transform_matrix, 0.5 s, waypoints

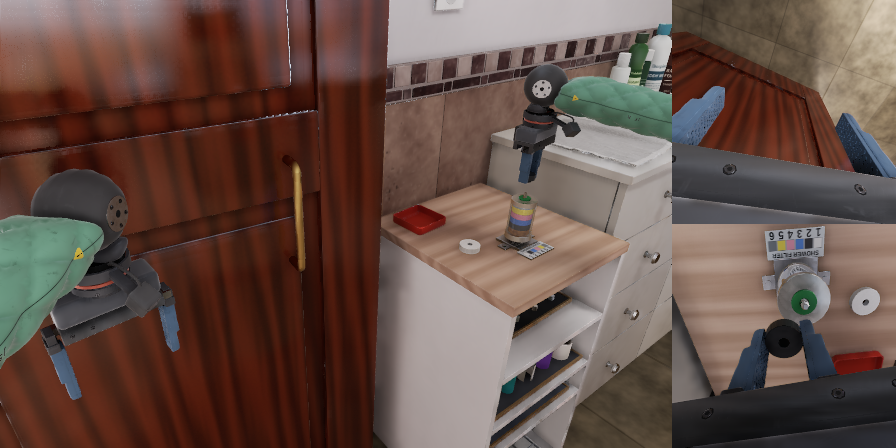R 745 -624 165, 0 1 -100, -5 100 1, 31. L 751 313 171, 0 0 -100, 0 100 0, 110. Base. Camera 244 397 596, 67 -57 -47, -65 -76 -1
right matrix: -0.999 -0.053 0.000 0.745 -0.053 0.999 0.008 -0.624 -0.001 0.008 -1.000 0.165; gripper: 0.031
left matrix: -1.000 0.000 -0.001 0.751 0.000 1.000 0.002 0.313 0.001 0.002 -1.000 0.171; gripper: 0.110
base: 0.000 0.000 0.000

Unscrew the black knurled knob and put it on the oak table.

right matrix: -0.980 0.201 -0.001 0.783 0.201 0.979 0.007 -0.687 0.002 0.006 -1.000 0.088; gripper: 0.027
left matrix: -1.000 0.000 -0.001 0.751 0.000 1.000 0.000 0.313 0.001 0.000 -1.000 0.171
